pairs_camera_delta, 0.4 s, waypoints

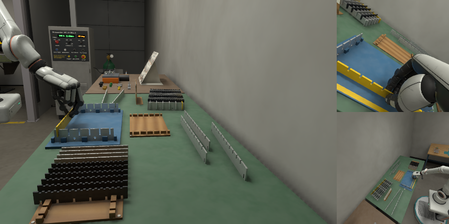R -397 2 1008, 3 96 29, 99 -6 10, 0, tips 21 56 176, 33 76 177, 9 77 178, -14 61 79, -31 60 73. Base. Camera 344, 2 -96 -26

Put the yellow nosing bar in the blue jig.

position x=+0 y=+4 z=+2 rotation rx=+0.1 ry=+0.0 rz=+0.0 thumb thumb_x=+1 thumb_y=+16 thumb_z=-5 index index_x=-2 index_y=-9 index_z=-4 middle middle_x=+0 middle_y=-8 middle_z=-4 ring ring_x=+0 ring_y=+0 ring_z=+0 little little_x=+1 little_y=+0 little_z=+0 | base forward=+0 left=+0 turn_left=+0.0
